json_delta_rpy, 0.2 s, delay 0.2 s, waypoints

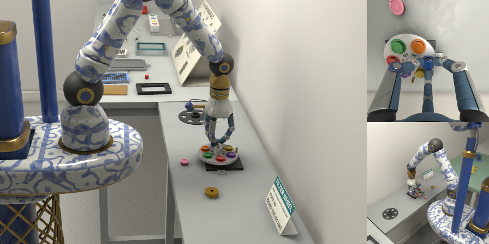R 458 34 53, 0 -1 -100, 49 87 -1, 20, tips 0 -17 146, 17 9 146, -15 9 146. Base. Camera 161 -1380 817, 12 89 -44, 99 -12 4

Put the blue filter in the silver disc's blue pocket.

{"arm": {"position": {"x": 0.2, "y": -0.1, "z": -7.4}, "rotation": {"roll": 0.4, "pitch": 0.2, "yaw": -0.6}, "grip": 0.04, "thumb": {"thumb_x": 0.0, "thumb_y": 8.2, "thumb_z": -3.5}, "index": {"index_x": -10.6, "index_y": -5.1, "index_z": -5.7}, "middle": {"middle_x": 9.1, "middle_y": -6.3, "middle_z": -5.0}}, "base": {"forward": 0.3, "left": -0.5, "turn_left": 0.0}}
